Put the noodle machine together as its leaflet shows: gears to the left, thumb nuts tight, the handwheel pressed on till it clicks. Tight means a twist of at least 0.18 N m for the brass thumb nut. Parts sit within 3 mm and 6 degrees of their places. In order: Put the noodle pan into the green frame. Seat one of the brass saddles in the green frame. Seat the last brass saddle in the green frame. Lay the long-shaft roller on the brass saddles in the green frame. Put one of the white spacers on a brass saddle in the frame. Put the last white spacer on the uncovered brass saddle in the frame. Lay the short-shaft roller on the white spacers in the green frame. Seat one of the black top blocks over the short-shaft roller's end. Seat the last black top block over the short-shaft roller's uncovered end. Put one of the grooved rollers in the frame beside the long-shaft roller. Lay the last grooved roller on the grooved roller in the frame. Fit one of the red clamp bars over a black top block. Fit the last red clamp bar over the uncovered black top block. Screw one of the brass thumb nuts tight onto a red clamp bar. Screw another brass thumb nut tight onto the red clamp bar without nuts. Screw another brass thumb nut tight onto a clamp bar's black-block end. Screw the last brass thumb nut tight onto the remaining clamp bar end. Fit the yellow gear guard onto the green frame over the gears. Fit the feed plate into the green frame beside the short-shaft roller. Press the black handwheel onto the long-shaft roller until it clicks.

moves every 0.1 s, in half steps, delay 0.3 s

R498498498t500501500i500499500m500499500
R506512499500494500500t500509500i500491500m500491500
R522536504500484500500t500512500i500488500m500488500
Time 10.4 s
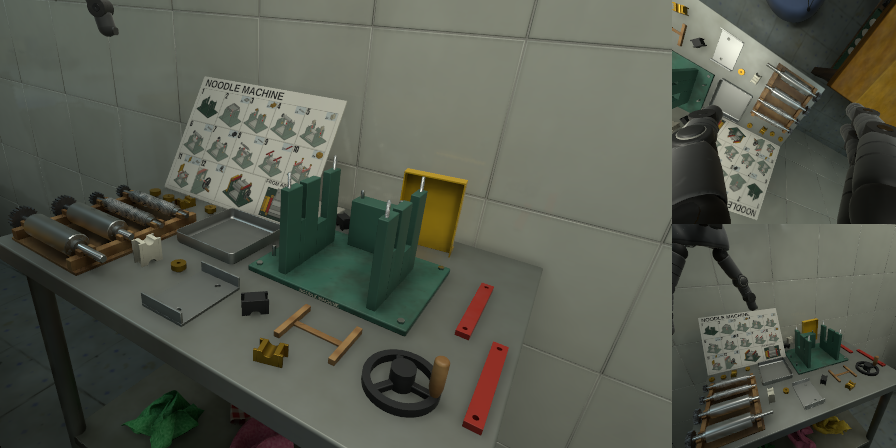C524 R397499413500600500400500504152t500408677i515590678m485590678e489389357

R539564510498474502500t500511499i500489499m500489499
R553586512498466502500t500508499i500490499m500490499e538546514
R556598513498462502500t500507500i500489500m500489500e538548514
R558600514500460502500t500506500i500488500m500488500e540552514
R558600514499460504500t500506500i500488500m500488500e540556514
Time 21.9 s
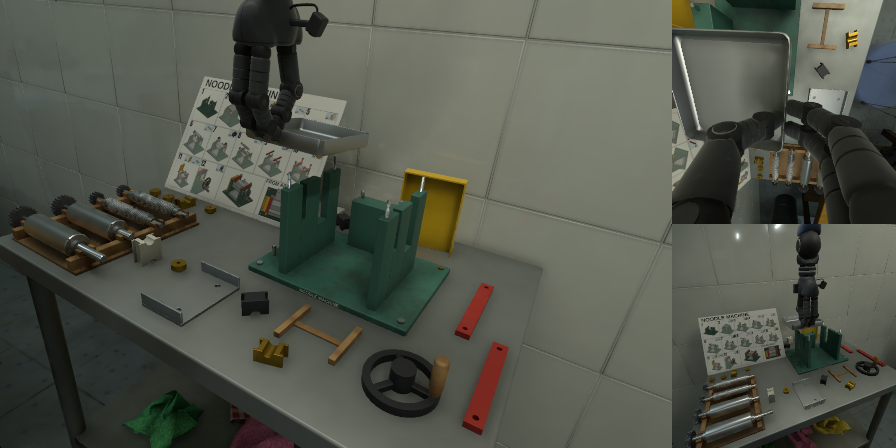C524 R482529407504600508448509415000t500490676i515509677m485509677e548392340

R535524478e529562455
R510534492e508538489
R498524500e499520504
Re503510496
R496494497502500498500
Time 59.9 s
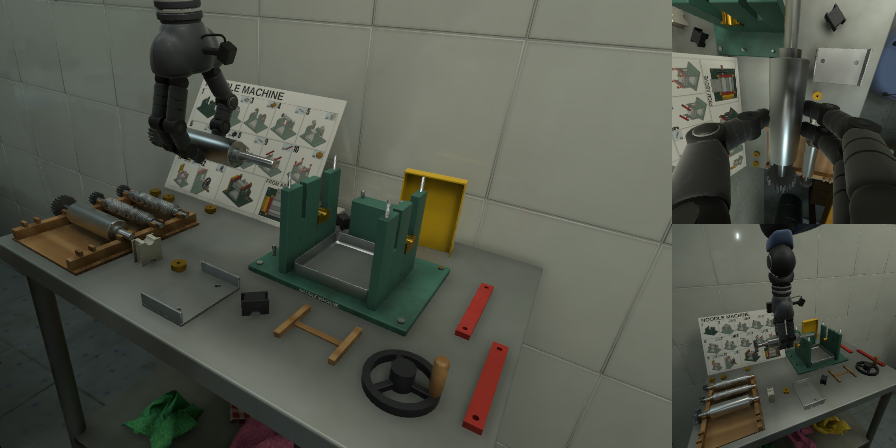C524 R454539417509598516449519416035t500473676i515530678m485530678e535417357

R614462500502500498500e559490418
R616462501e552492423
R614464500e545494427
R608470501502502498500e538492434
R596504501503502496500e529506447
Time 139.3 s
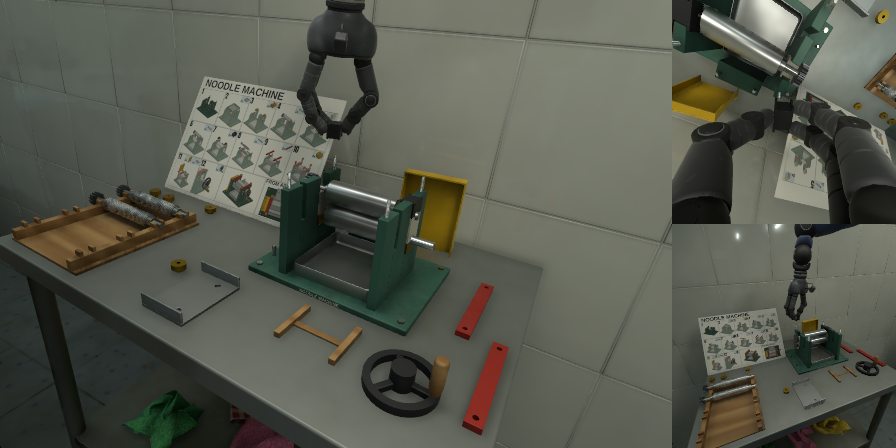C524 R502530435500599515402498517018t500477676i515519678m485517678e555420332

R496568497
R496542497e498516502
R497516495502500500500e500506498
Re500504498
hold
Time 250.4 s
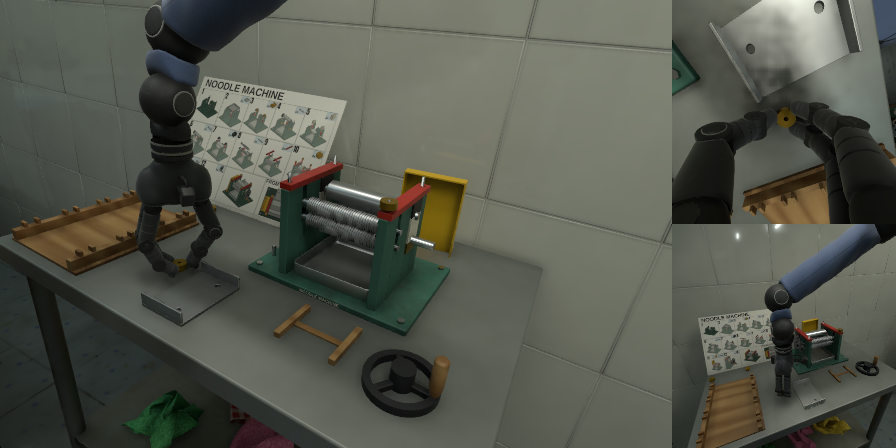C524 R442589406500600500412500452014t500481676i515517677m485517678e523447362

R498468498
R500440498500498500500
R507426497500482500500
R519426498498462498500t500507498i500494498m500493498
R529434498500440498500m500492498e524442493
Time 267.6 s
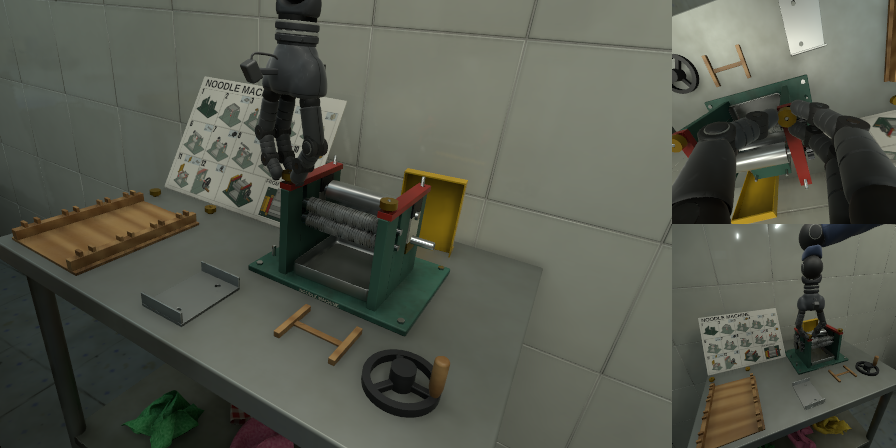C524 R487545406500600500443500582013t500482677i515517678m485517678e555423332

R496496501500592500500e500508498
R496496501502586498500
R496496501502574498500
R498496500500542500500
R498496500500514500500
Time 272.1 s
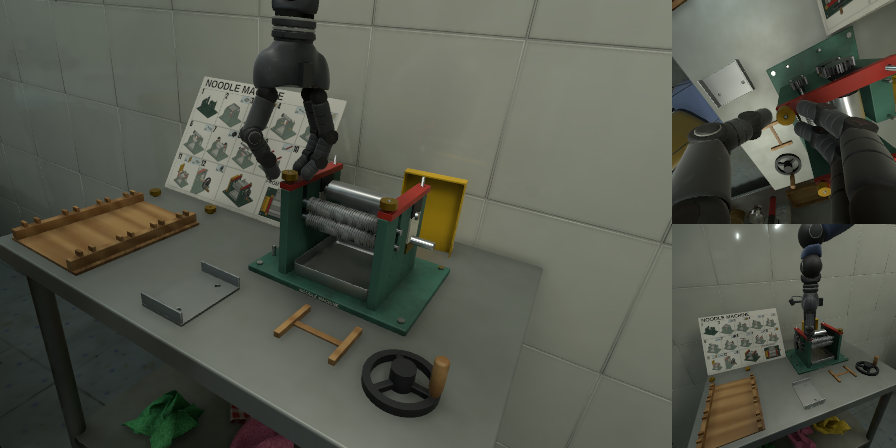C524 R486544407500600500585500553029t500473676i515525678m485525678e551405338

R498502498500504502500t500505500i500496500
R498502498500506500500m500496500
R498498500500506500500t500505500i500496500m500496500
R498496500500514500500t500504500i500496500m500496500
R498496500500528500500t500505500i500496500m500496500e500502500
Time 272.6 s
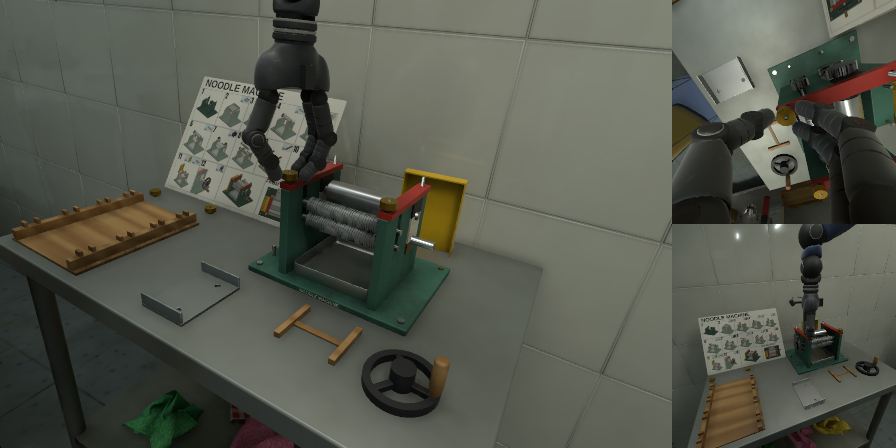C524 R486544407500600500584500554023t500477676i515523678m485522678e551405338

R498496500500556500500t500499500i500496500m500496500
R498496502500582500500i500501500m500496500
R498498500500592498500t500503499i500501500m500499500
R498498500500594498500t500509497i500498499m500497498
R496498499500596500500t500512496i500494498m500495497
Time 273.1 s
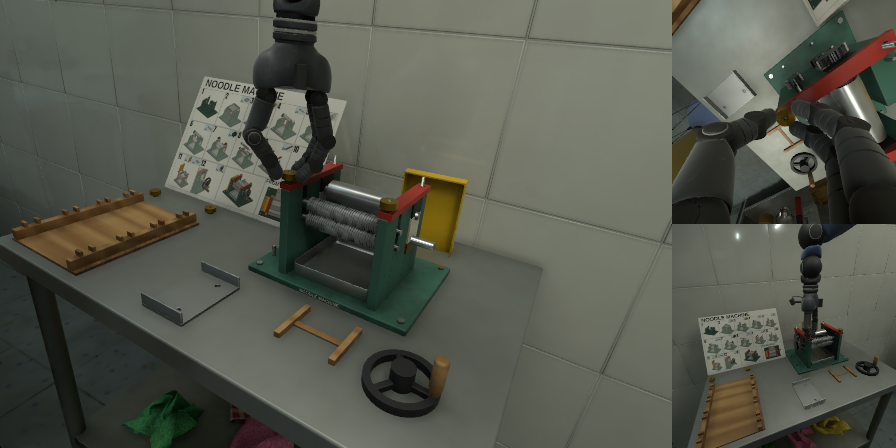C524 R486544407499600500597501523016t500479677i515518678m485518678e551406338

R498498500500594500500t500512496i500493498m500492497
R500496500500594500500t500510496
R500496498500596498500e502504500
R500496498498594498500
R500496498498594500500
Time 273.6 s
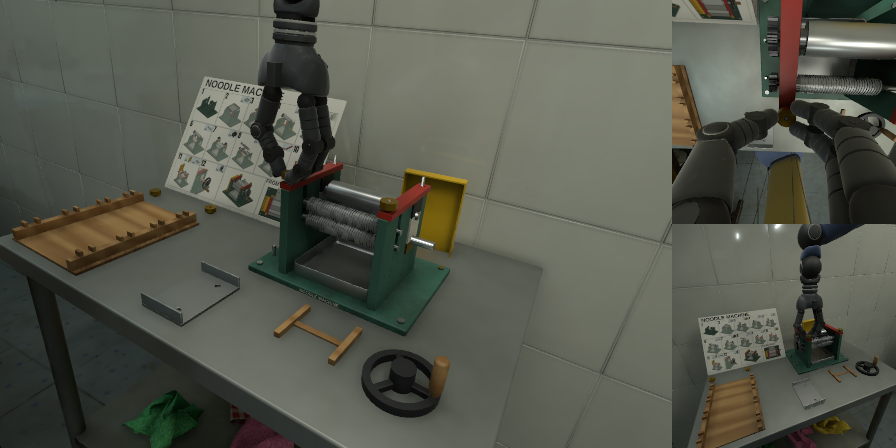C524 R486544408499600500579500439014t500482676i515517677m485518678e553412336

R500496498500594500500
R501496496500596498500e503512496
R501496496500594498500
R498496498500594500500
R499496496500596500500e503512495
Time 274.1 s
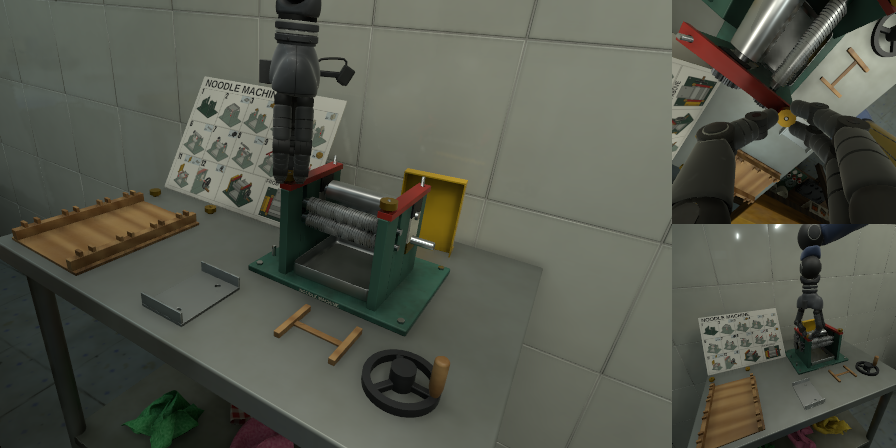C524 R487544408500600500500500400013t500481676i515517677m485518678e554415335

R499496496498596500500
R499496496498594500500
R499496496500594500500e503512495
R499496496500596498500
R499496496500596498500
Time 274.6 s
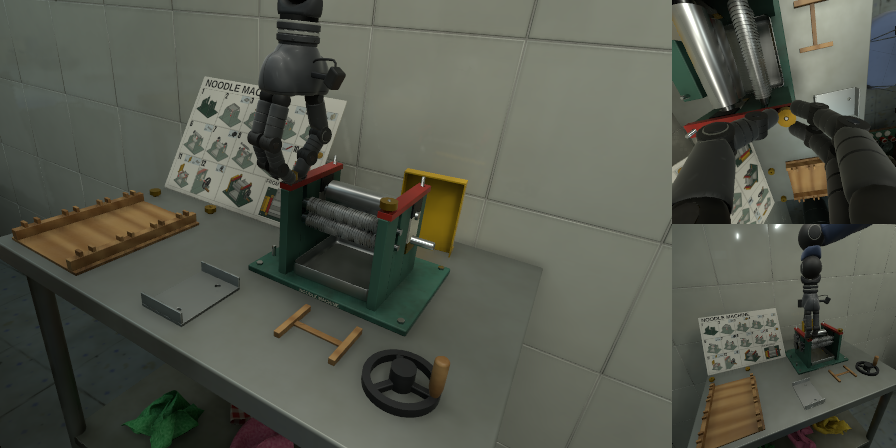C524 R487545407500600500422499437013t500482676i515517677m485517678e554417334

R496496497500594500500
R496496497500594500500e500508498
R496496497500594500500
R496496497500596500500
R496496497498596500500
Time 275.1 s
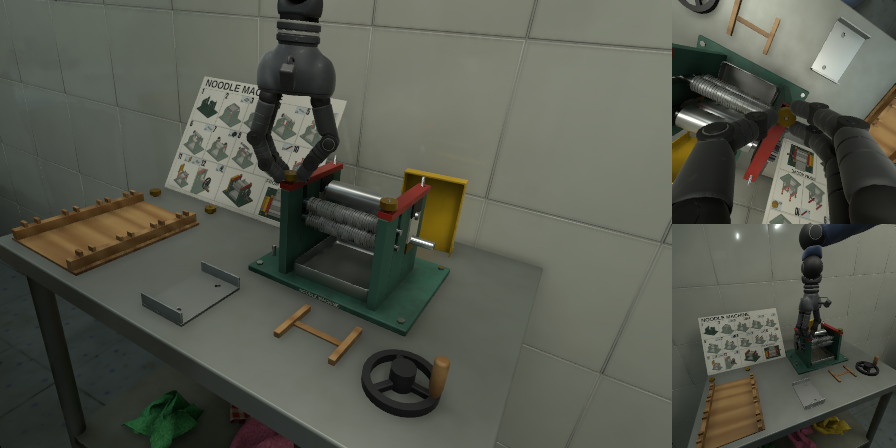C524 R487545407500600500402500522013t500482676i515517677m485517678e555421332

R496496497498594500500e498510502
R496496499500594500500
R496496499500596498500
R496496499500596498500
R496496499500592500500e500508498
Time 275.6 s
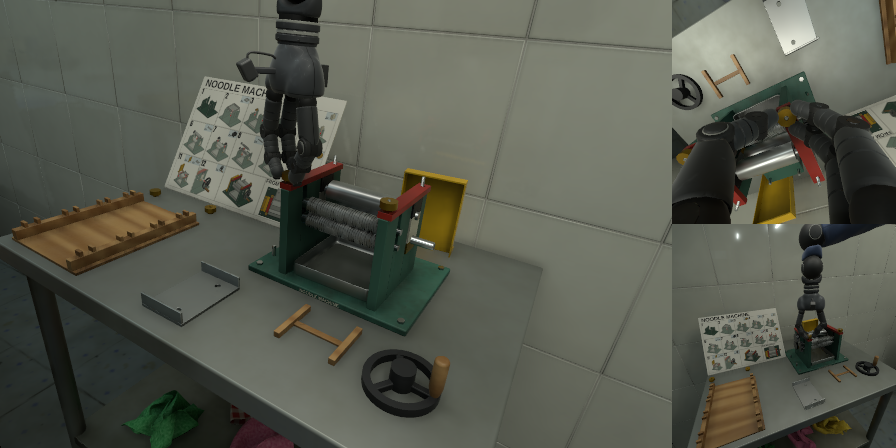C524 R487545406500600500457500590013t500481676i515517677m485517678e555424331

R496496499500586500500
R498496500500572500500
R498496500500542500500
hold
hold
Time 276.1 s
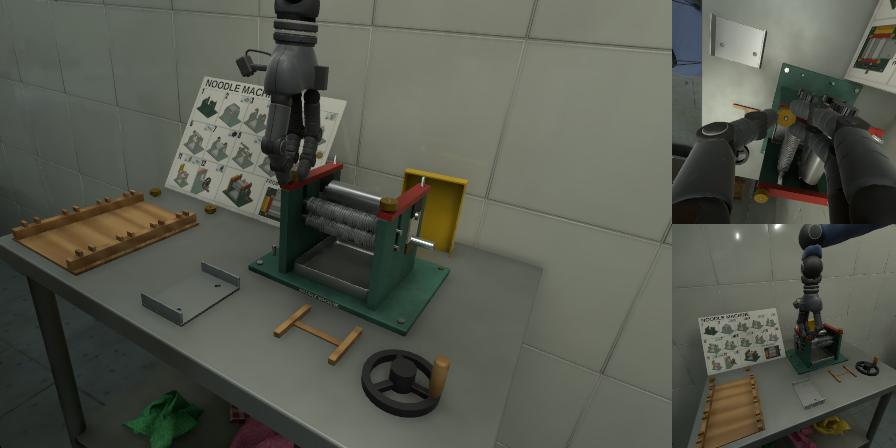C524 R486545406500600500539500592013t500481676i515517677m485517678e555426331

Rt500509497
R498494498500494500500t500504499i500498499m500497499
R498494498500482500500t500499500i500501500m500501500
R500494498500450500500t500499500i500502500m500502500e500492502
R500492498500420500500t500497500i500503500m500503500
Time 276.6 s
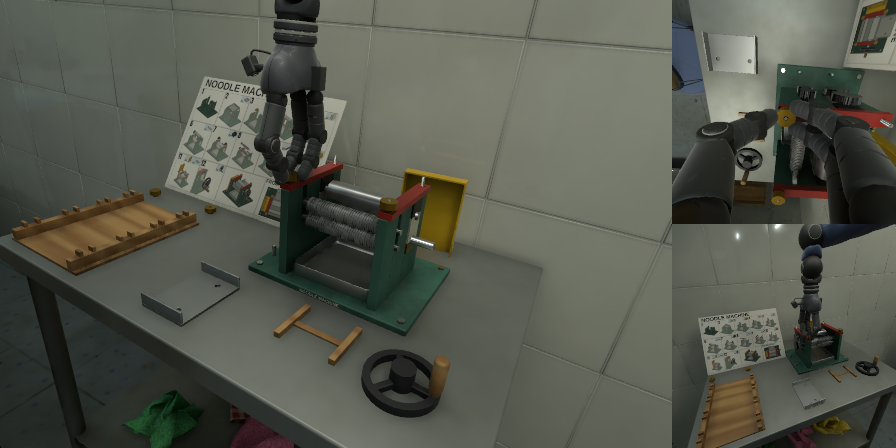C524 R486545406500600500550500587013t500481676i515517677m485517678e555427330

R498492498502406500500t500497500i500503500m500504500
R498494498502402500500t500495499i500505500m500506500e500490502
R500494498500402500500
R500496498500404500500i500503500
R498498498500406500500t500499500i500502500e500492502
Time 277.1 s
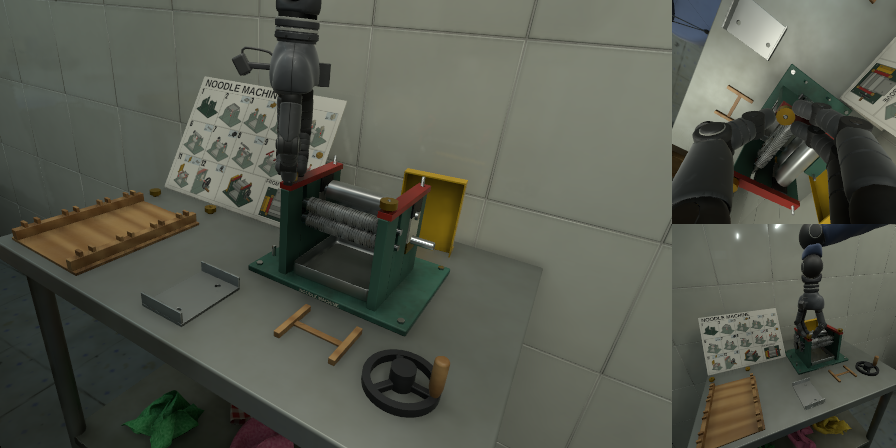C524 R487544406499600500490500599021t500477677i515520678m485520678e556426330

R498498498502404500500m500501500
R498496500502404500500e500488502
R500496500500404500500
R498496502500404500500
R498496500500404500500e497492505
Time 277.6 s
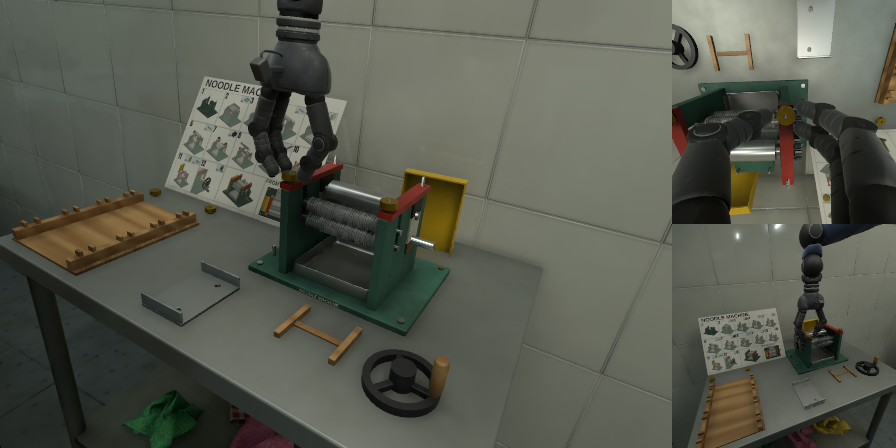C524 R487544407500600500415500553029t500473676i515525678m485525678e556422331

R498496500502404500500
R498496502502404500500e500488502
R496498499500404500500
R496496499500404500500
R496496499502404500500e497490505
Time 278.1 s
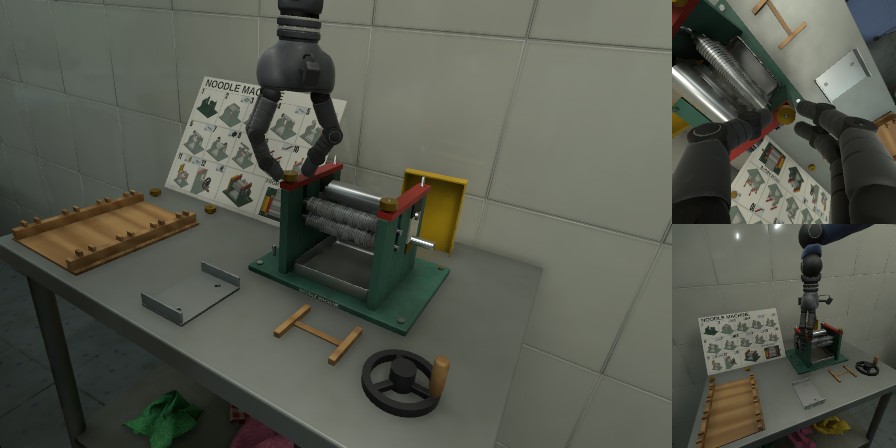C524 R487543407499600500404499473029t500473676i515525678m485525678e555419332

R496498497502404500500
R496496497502404500500
R496496497500404500500e497484504
R494496499500404500500
R494496499500404500500
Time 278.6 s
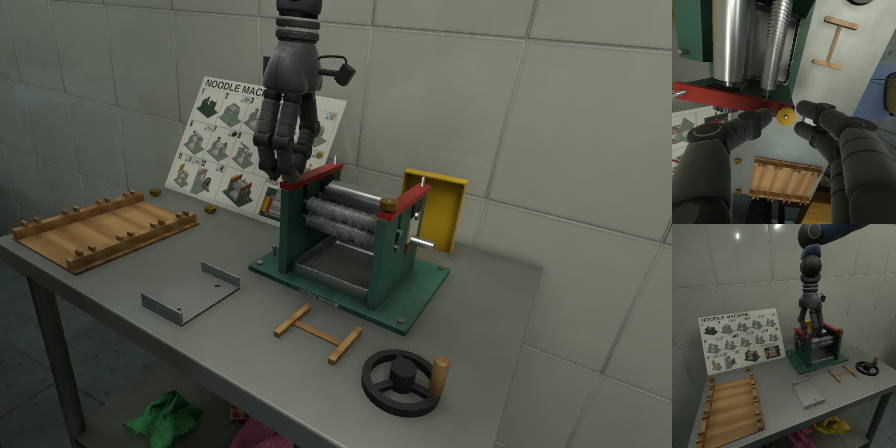C524 R487544408500600500471500404029t500473676i515525678m485525678e554416334

R495498497502404500500
R496496497502406500500e498486502
R497496495500410500500
R496494497500422500500
R498496498500452500500
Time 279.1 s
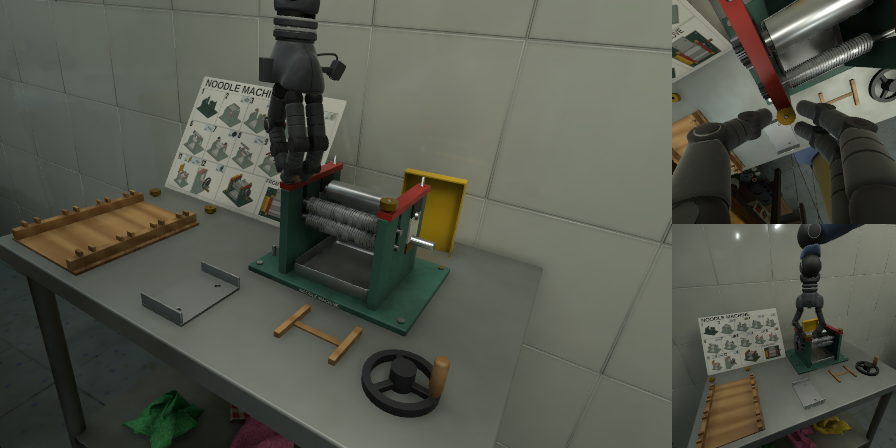C524 R486544407500600500558500418029t500473676i515525678m485525678e553413336

hold
hold
hold
R496500497502502500500t500504500i500496500m500495500
R496504497502504500500
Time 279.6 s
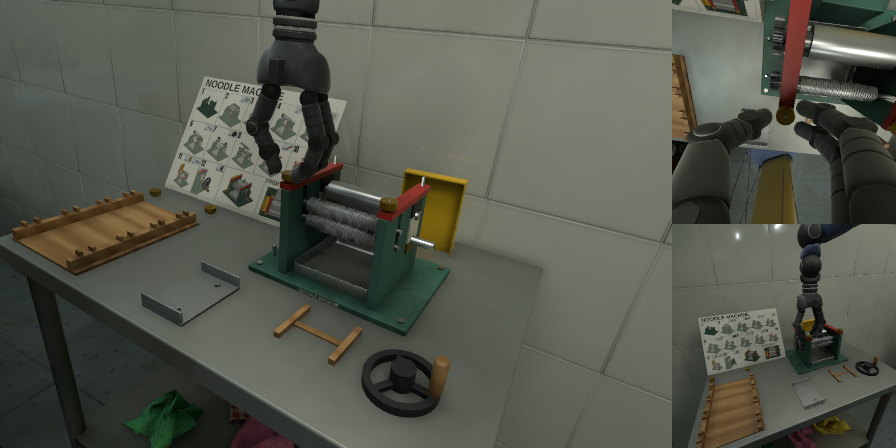C524 R486544407500600500589500454029t500473676i515525678m485525678e552410337

R498504498500506500500t500504500i500496500m500495500
R498500498500508500500t500504500i500496500m500495500
R496496497500514500500t500504500i500496500m500495500
R498496498500526500500t500504500i500496500m500495500e502500498
R498498500500556500500t500499500i500501500m500499500
R498498500500582500500t500506498i500496499m500495498
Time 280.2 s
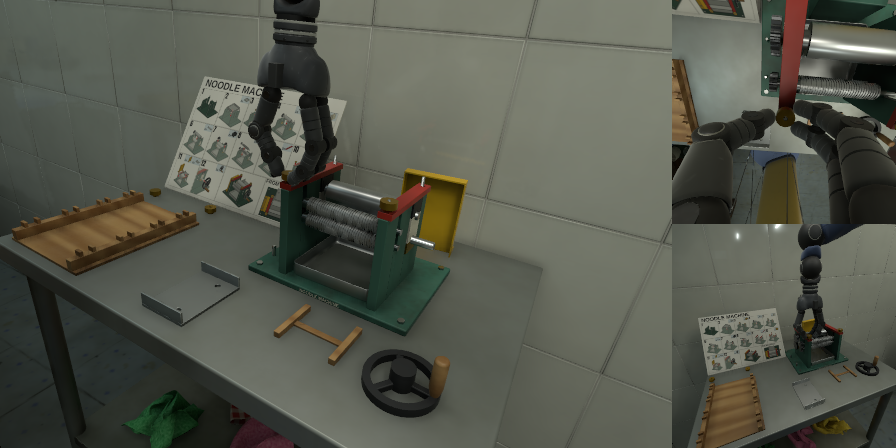C524 R486545407500600500586500450019t500478676i515520678m485519678e553411336

R500498500500594500500t500512495i500491497m500490496
R500496500500596500500t500518492i500487495m500486494e503512496
R500496500500596500500t500517493
R500496498498598500500t500517493i500488495m500486494
R500494498498598500500i500488496
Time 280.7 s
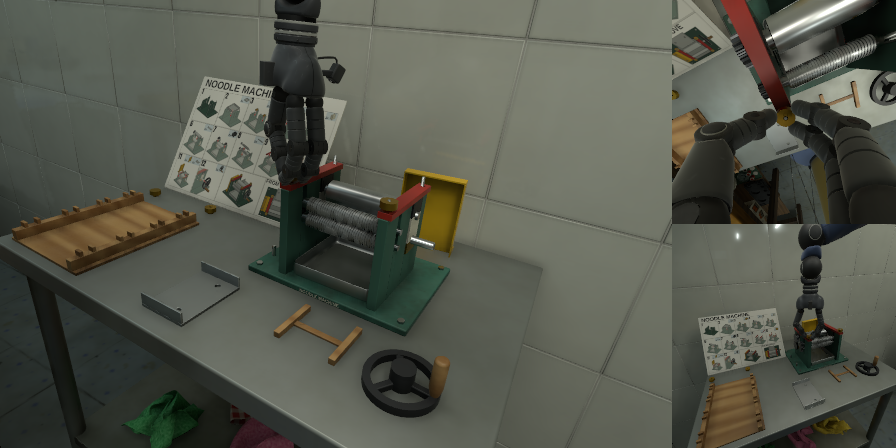C524 R486545408499600500545501411014t500480676i515517678m485517678e553414335

R500496498500596500500e503514495
R498494498500596498500
R499494496500596498500
R498496498500596500500e503512495
R499494496500598500500
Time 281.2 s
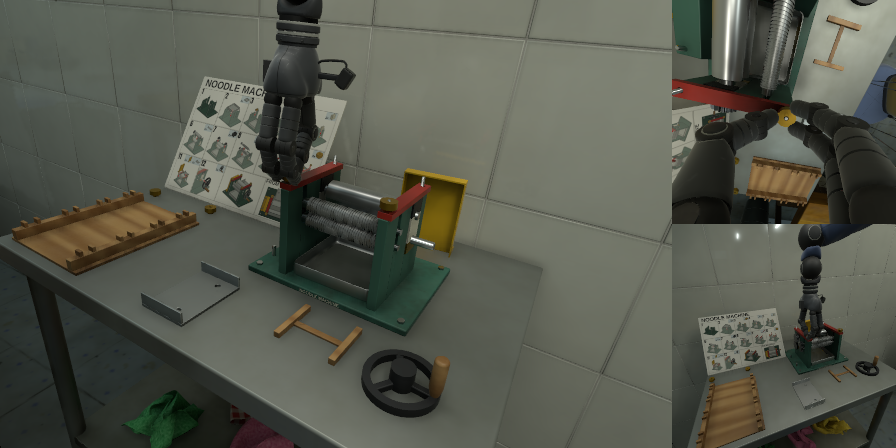C524 R487545408499600500456500410012t500482675i515517677m485516678e554417334

R499494496500598500500
R499496496498596500500e503512495
R498494498498592500500
R498494498500582500500
R498494498500572500500e503506495
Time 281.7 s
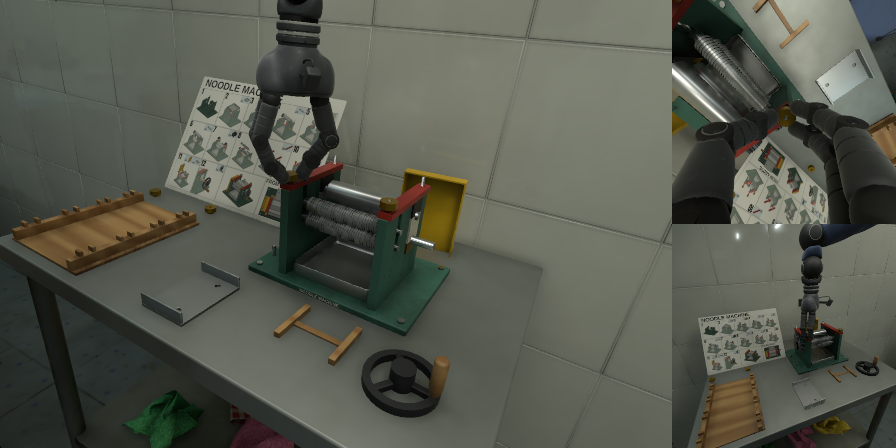C524 R487545407500600501402500481012t500482675i515516677m485516678e555421332

R498494498500562500500
R496494497500558500500
R496494497500556500500
R498496498500554500500
R498494498500556500500
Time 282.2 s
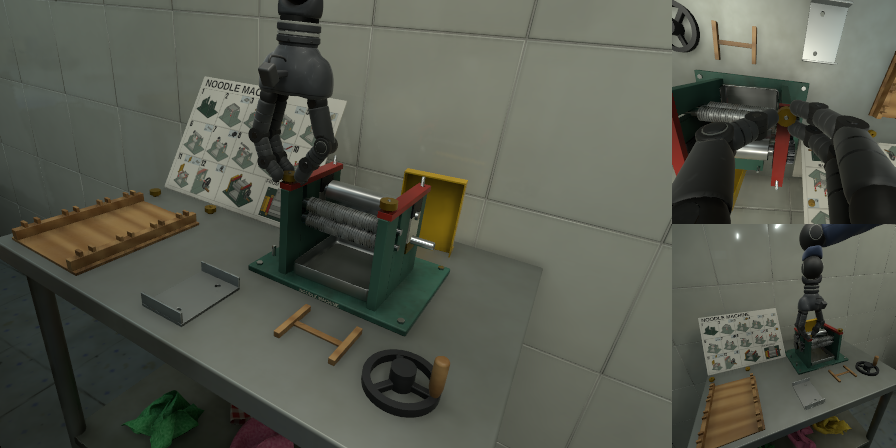C524 R487545407499600500412499547012t500482676i515517678m485517678e555422331

R498494498500550498500e500500500
R498496500500536498500
R498496500500524500500
R498496498500494500500
hold
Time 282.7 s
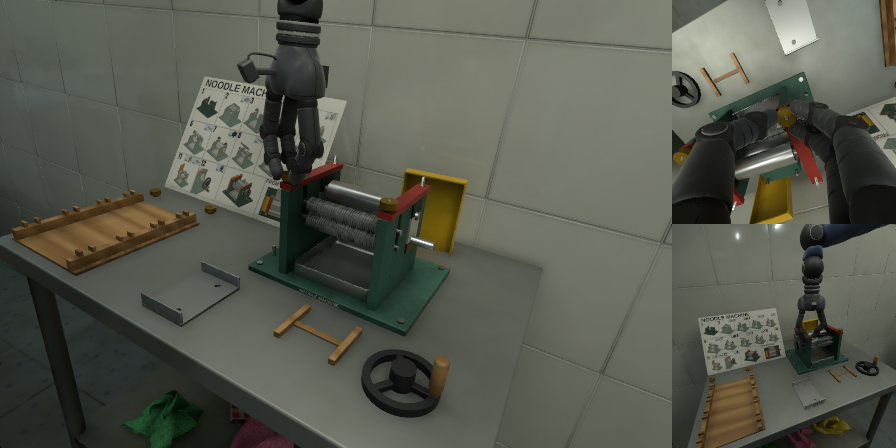C524 R487545406500600500450499587013t500482676i515516678m485517678e556424331

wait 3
Rt500511496i500493497m500489496
Rt500502499i500498499m500497499
Rt500499500i500501500m500501500
Rt500498500i500502500m500502500
Rt500497500i500503500m500503500
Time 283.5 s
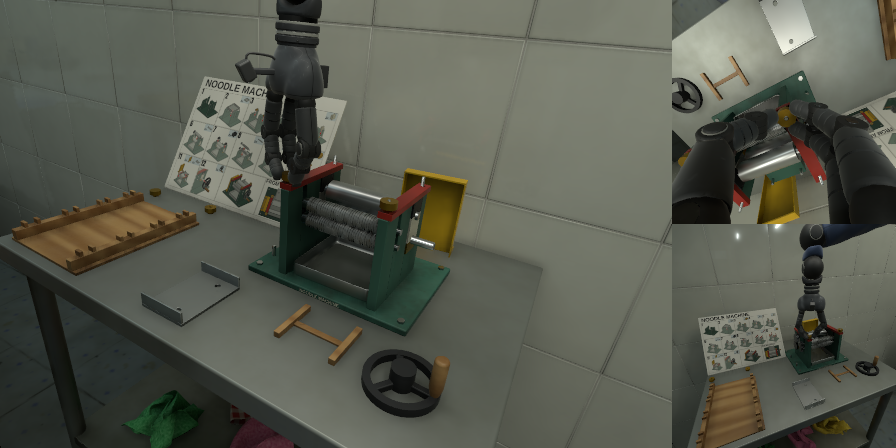C524 R487545406500600500452499588013t500481676i515516678m485517678e556424331

Rt500495500i500507500m500505500
Rt500494500i500508500m500506500
Rt500496500i500508500m500504500
Ri500503500
hold
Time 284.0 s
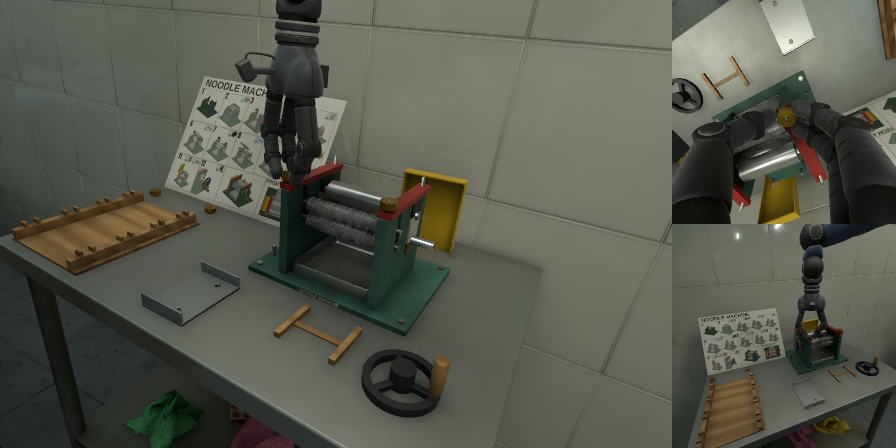C524 R487545406500600500452500588021t500477676i515520678m485522678e556424331

hold
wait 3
R498468498m500499500
R496442499t500504499i500497499m500496499e505466497
R489438506500496500500t500501501i500498501m500499500e495446513
R476450518500490500500t500504499i500496499m500496499e484448529
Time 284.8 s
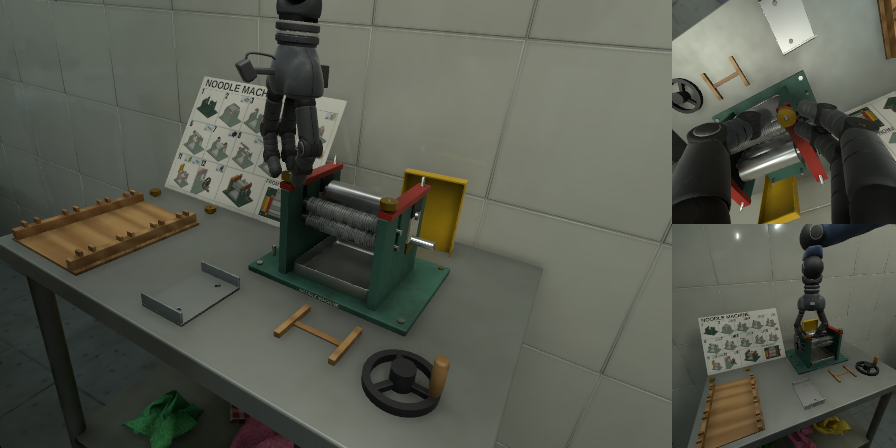C524 R487545406500600500453500588030t500473676i515526678m485525678e556424331

R458482537500482500500t500499501i500500501m500501501e467468553
R440516553500474500500m500501500e450492576
R425538569498468498500t500498501
R417540577500466498500
R413540579502464500500m500501500
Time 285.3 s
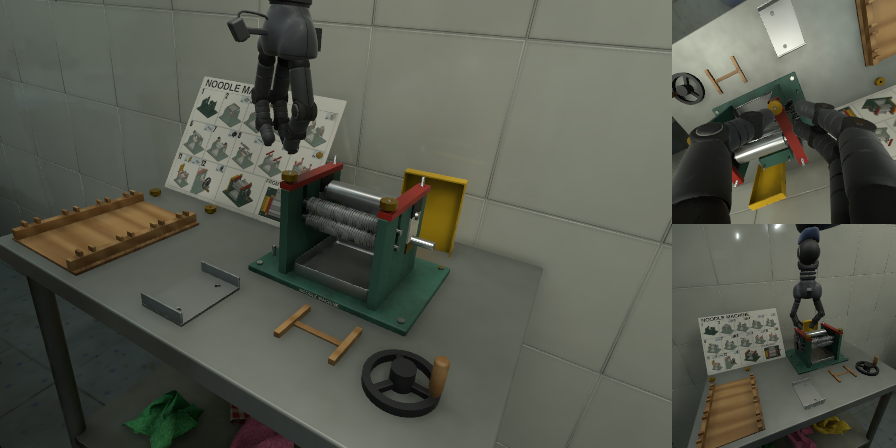C524 R482533411499600501446499584024t500476676i515523678m485522678e552413336

R414540575502464500500e414520583
R411540576502462500500e404520585
R411540578502462500500e401524578
R413544577502464500500e400532570
R415544579504464501500e395528567
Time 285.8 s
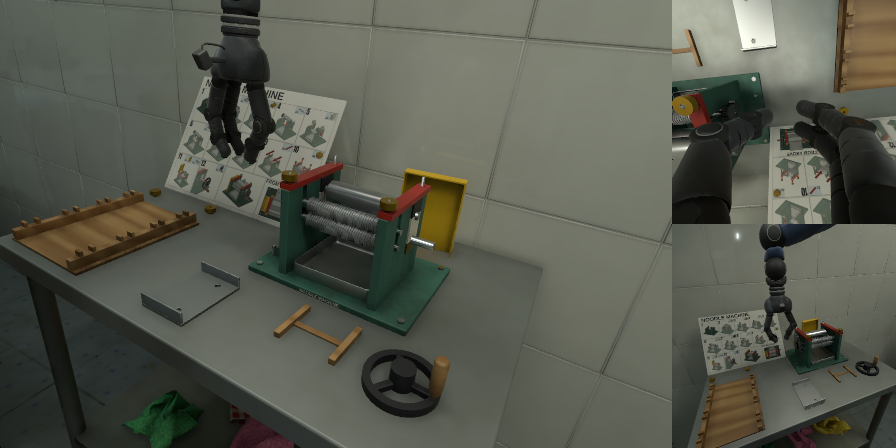C524 R461545431500600499422500563028t500474677i515525678m485524678e531417361

R415540579504464501500e390528562
R415540579504462499500e385532555
R413544577502462498500e374536550
R413542577502464500500e364536548
R415540577504464501500e362536540
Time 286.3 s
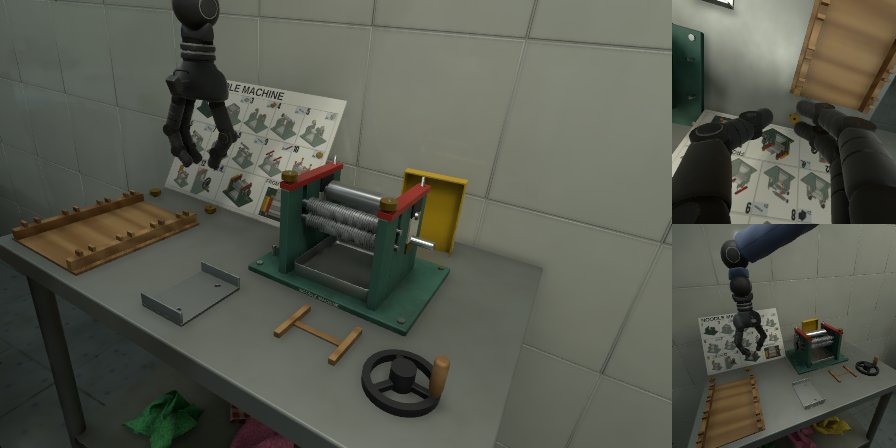C524 R437558454500600499405500532028t500474677i515525678m485524678e501423381

R418540575504466499500e356550528
R426536567504468499500e360558519
R436532557502472500500e359554511
R447528549502476500500
R455520540504482499500
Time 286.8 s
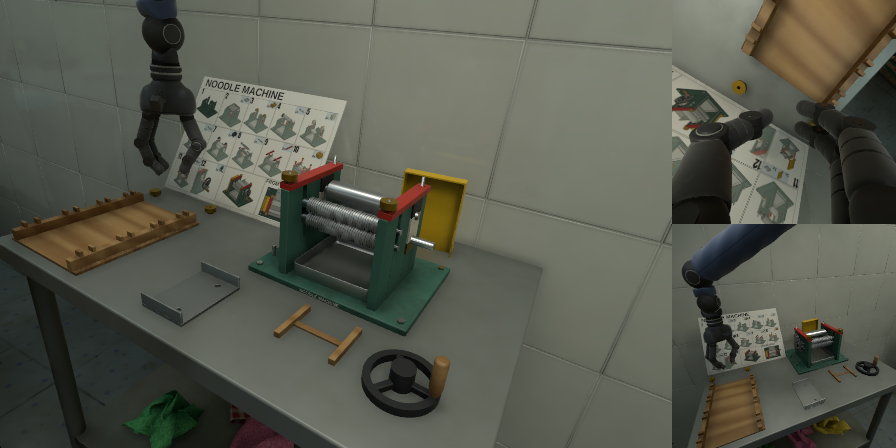C524 R414570475500600499400500497028t500474677i515525678m485524678e464433392

R470512527504488499500
hold
R498500498
hold
hold
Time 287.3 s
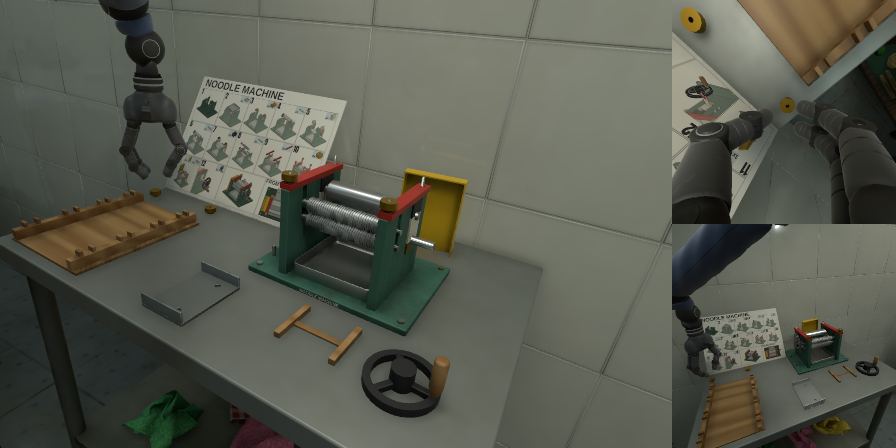C524 R401577488500600499402500478028t500474677i515525678m485524678e433444393

R500522492
R500546488
R498552487
R500542492
R499522494
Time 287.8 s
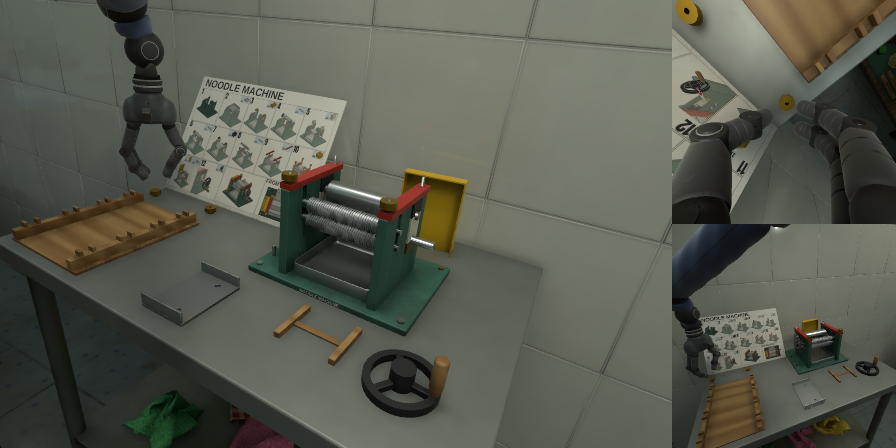C524 R400579489500600500403500477028t500474677i515525678m485524678e431446393

hold
R502500492
hold
Rt500504500i500495500m500496500
Rt500505500i500494500m500495500
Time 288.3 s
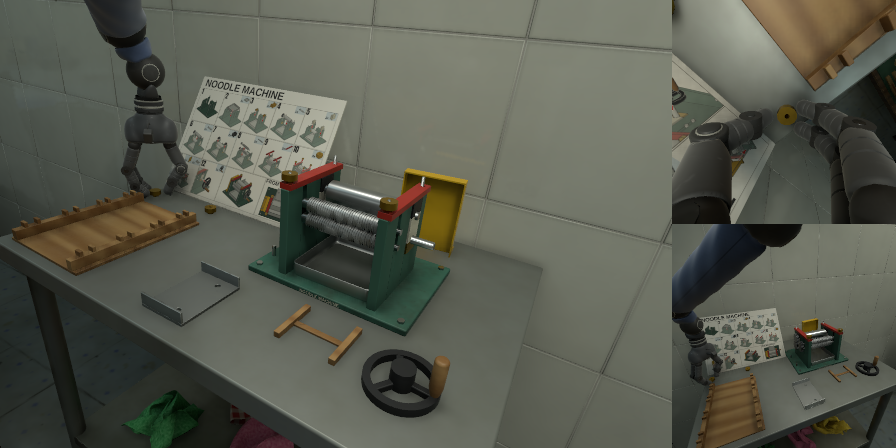C524 R400588488500600500403500477028t500474677i515525678m485525678e424454390

hold
Rt500505500i500494500m500495500
Rt500501500i500499500m500495500
Rm500495500
Rt500499500m500495500
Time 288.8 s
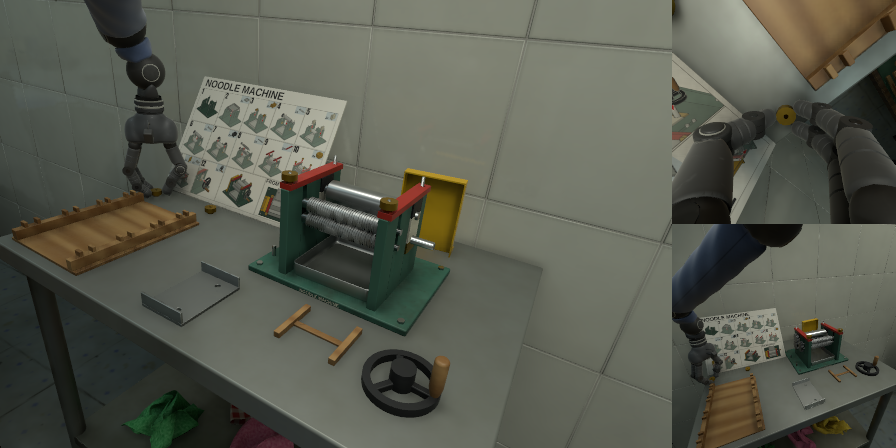C524 R400588488500600500403500477021t500478677i515521678m485521678e424455390

Rm500495500
Rm500495500
Rt500503499i500497499m500499499
Rt500507498i500494498m500497498
Rt500510496i500492497m500495497
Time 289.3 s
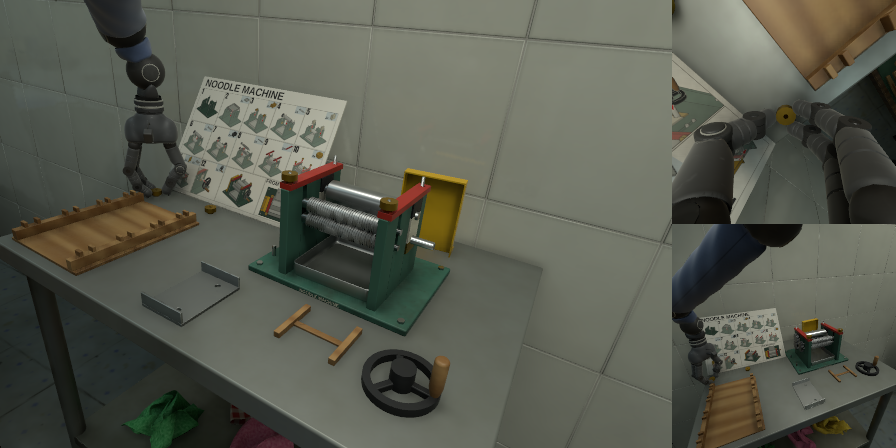C524 R400588488500600500403500477016t500479677i515520678m485515678e424455390

Rt500510496i500492497m500494497
Rt500509497
Rm500495498
hold
hold
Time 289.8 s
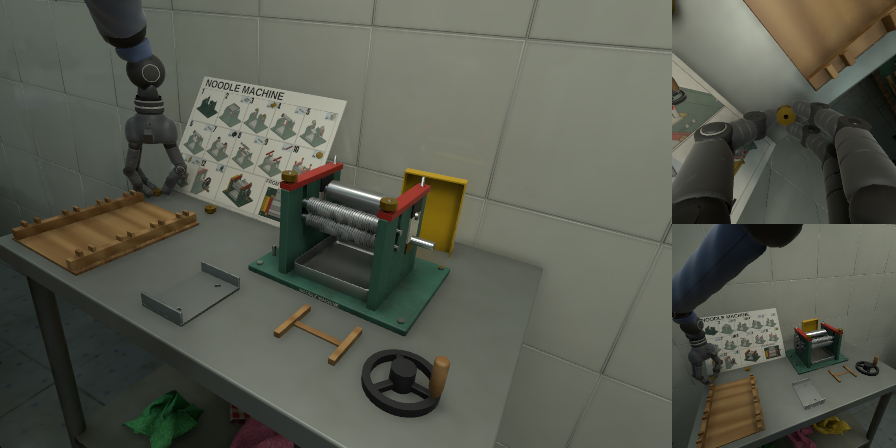C524 R400589488500600500403500477013t500480676i515519678m485513677e424455390

R500474492500498500500
R504450489500496500500
R526442481500480500500
R549454467500460500500
R572456457500442500500
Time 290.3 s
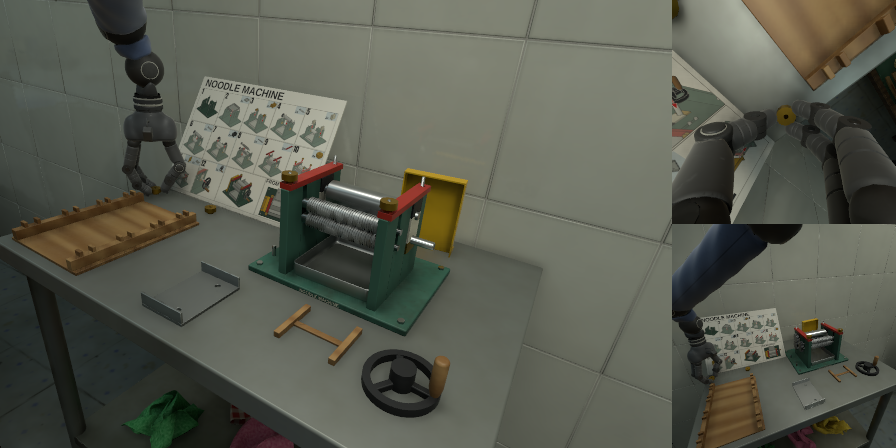C524 R400585488500600501403500476013t500480676i515519678m485513677e426453390

R587454450498428502500
R594450445498420502500e616432492
R596450446498418500500e611444483
R601448445498416500500e609446477
R599450444498416502500e596438476
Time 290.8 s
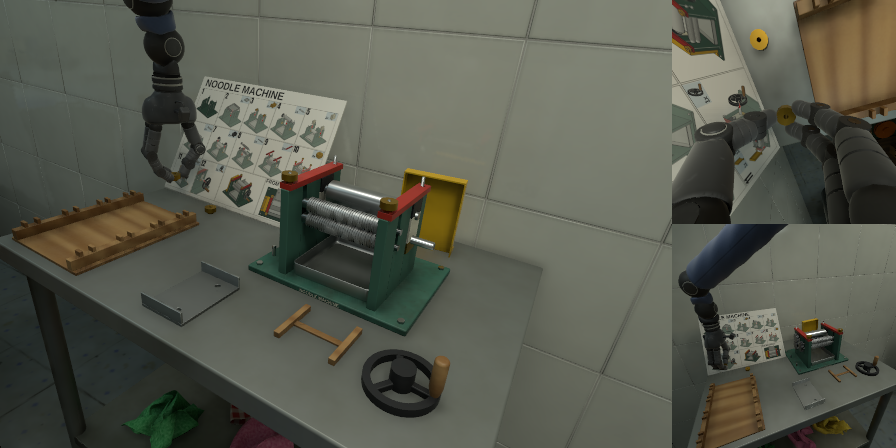C524 R417573479500600501426501433013t500480676i515519678m485513677e458432394

R598448446498416502500e587432472
R599448444498414500500e578430469
R598448446498416500500e570426467
R598448446498416500500e562426465
R598448446498416500500e558428463
